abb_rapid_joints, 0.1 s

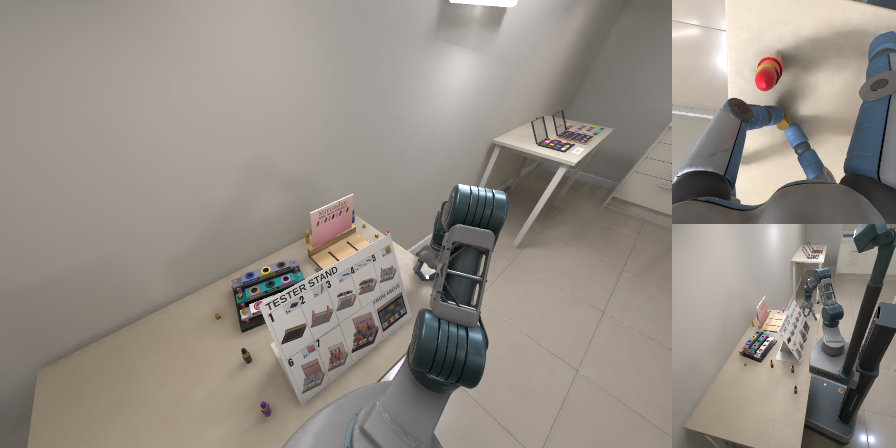R joints 67 -21 38 101 0 42 -114, 405 -443 20, 0 0 -100, 38 93 0, 10, tips 0 -14 157, 113 0 147, 0 15 156, -113 0 147. Torso joints 575. Base. Camera 17 126 759, 70 -33 -63, -43 -90 0
MoveAbsJ [67.2,-21.3,37.5,101.2,0.1,41.5,-113.7], vmax, fine, tool0;
g_MoveTo 10.2;
Set_thumb [0.0,-14.4,156.6];
Set_index [112.9,0.0,147.1];
Set_middle [0.0,14.8,156.5];
Set_ring [-113.0,0.0,147.0];
Set_torso [575.5];
Set_base [0.0,0.0,0.0];

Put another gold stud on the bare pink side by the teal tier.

g_MoveTo 0.0;
Set_thumb [0.0,-3.8,151.1];
Set_index [106.0,0.0,152.1];
Set_middle [0.0,-1.7,147.0];
Set_ring [-106.1,0.0,152.0];
